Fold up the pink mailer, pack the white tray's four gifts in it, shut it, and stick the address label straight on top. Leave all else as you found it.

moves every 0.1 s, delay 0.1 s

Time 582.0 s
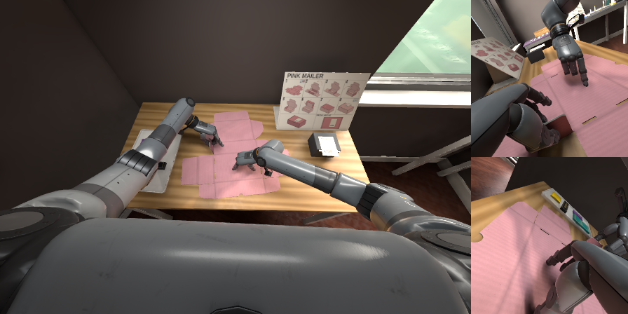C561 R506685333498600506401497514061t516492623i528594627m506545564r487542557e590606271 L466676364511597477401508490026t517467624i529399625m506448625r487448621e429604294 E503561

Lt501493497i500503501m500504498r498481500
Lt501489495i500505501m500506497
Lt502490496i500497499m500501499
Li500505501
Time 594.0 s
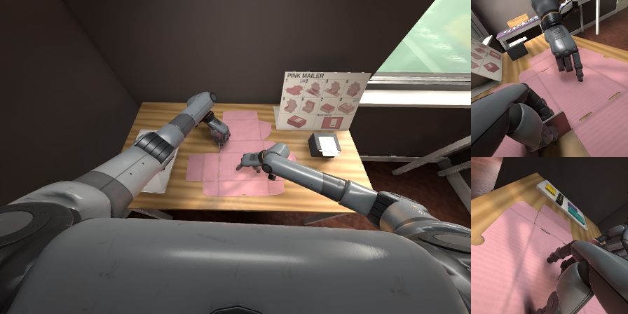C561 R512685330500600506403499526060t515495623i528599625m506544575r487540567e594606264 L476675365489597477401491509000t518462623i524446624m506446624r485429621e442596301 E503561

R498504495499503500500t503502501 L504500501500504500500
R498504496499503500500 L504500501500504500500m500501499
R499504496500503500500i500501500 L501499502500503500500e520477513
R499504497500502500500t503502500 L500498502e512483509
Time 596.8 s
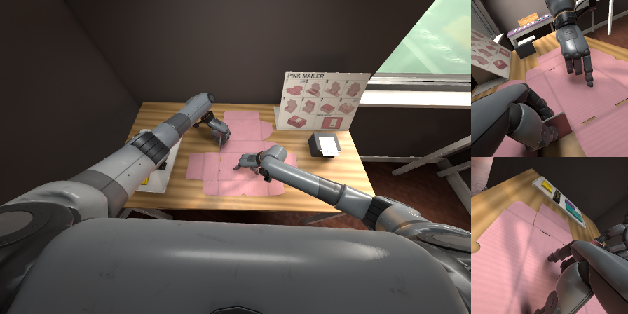C561 R510686330501600506405499531068t517489622i529603624m506544575r487540567e593609263 L477675367494597476400494500000t517462623i524446624m506446623r485429621e438595302 E503561

Ri499490502
Ri499490501
hold
Rt501508502i499491501 L501500500502500501500t500499500i500501500m500499501r500505500
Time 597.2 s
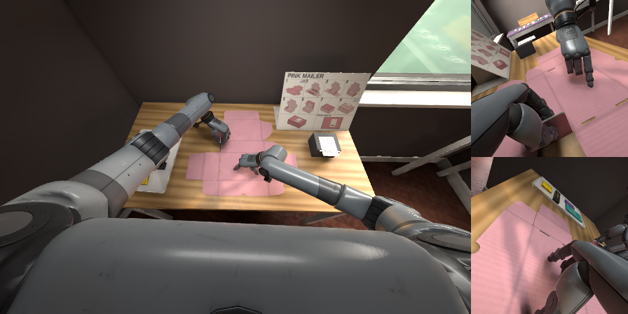C561 R510686330500600506405498531069t517488622i529603624m506544575r487540567e593609263 L478675367494597476400494500000t517462623i524446624m506446623r485429621e438595302 E503561

Ri499489502 L501498497508500501500t500493498i500503499m500500501r501510500e475522478
L501497493512499501500t501488495i499506497m500502499r501515500
Ri499488503 L500497490514499501500t502487495i499507497r501515500
Ri499487504 L502498490514500501500t502488496i499508497m500503498r501511499
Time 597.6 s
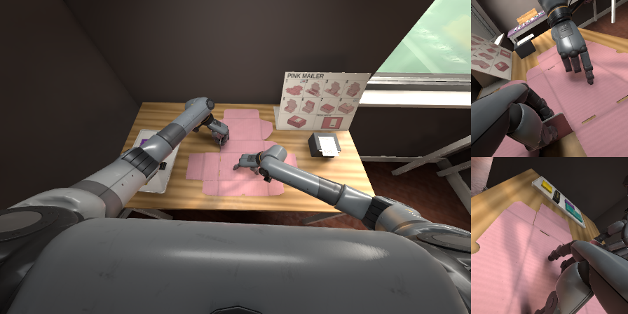C561 R510686330500600506405499531069t516489622i529605623m506544575r487540567e593609263 L477674365493599489400492498000t516461622i524446624m506445624r486442622e430602295 E503561

Ri499486504 L503499490513500501500
Ri499485504 L503500489512499501500t503488496m500503499
L502501487509499500500
Ri498485503 L502501485506499500500
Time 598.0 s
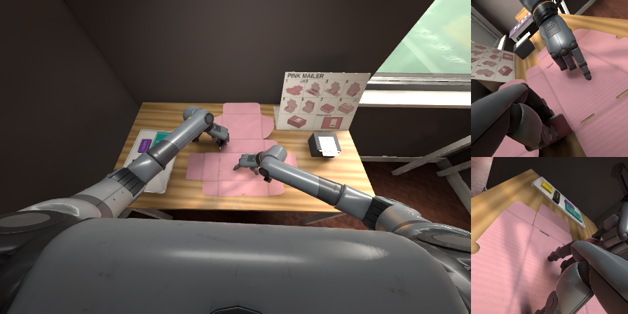C561 R510686330500600506405498531069t516489622i529604624m506544575r487540567e593609263 L478673362492599507400492496000t516461623i524447624m506446623r487446622e420609282 E503561

Rt502508502i498484503 L502503484503498500500
L503505483501497499500
Rt503508502 L503507483499497499500
Ri499483503 L502509484498497499500
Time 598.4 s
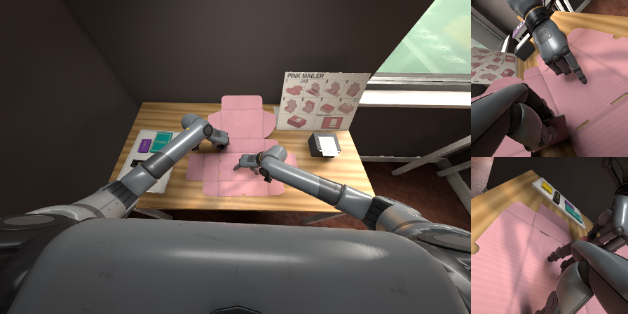C561 R510686330500600506405498531069t516488622i529603624m506544575r487540567e593608263 L478673356492599515400493493000t515462623i524447624m506446623r487447622e415613274 E503561

L501511484498497498500t506487495r500502499
L501513485498497498500
Ri498482504 L501515486499498498500
L501516487500499497500
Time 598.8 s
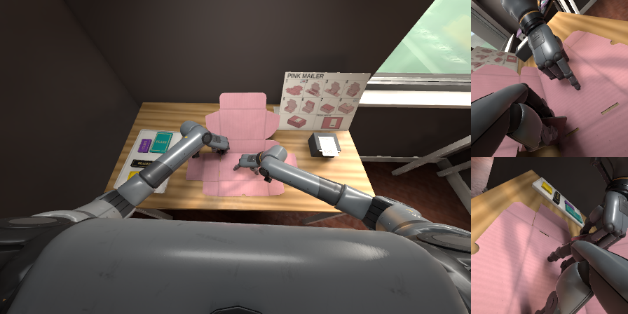C561 R510686330500600506405498531069t516488622i529603624m506544575r487540567e593608263 L479675351494599514401496488000t516461622i524446624m506446623r487447621e414615268 E503561

L500517487503500497500
Ri498482503 L500516490504500498500
L501512494
hold
